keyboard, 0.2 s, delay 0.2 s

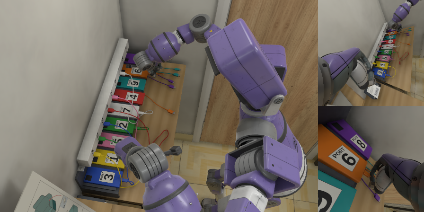R -16 1170 1025, 21 97 -7, 25 1 97, 0, tips 14 39 107, 20 52 109, 7 44 67, -10 42 59. L -70 815 379, 0 100 0, 58 0 -82, 5, tips 17 -32 106, 18 -62 108, 6 -43 74, -10 -41 66. Base. Camera 2078, 0 82 58, 100 0 0

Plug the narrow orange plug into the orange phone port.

R> a5 r1 w1 thumb -1 -10 4 index -1 11 5 middle 0 -1 4 ring 0 -1 4
